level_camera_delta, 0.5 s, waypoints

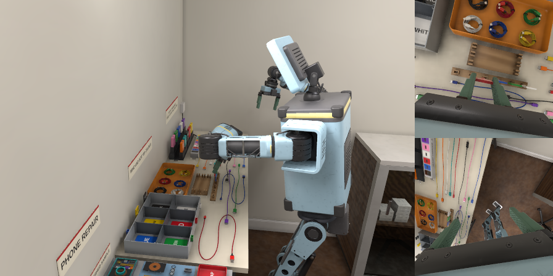R 367 531 1943, -15 98 -9, 91 17 39, 110. L 62 751 1541, -38 93 4, 12 0 99, 35. Base. Camera 872, 1 35 93, 100 -3 0

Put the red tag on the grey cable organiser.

R500500499 L454482318499500499490 B500500500
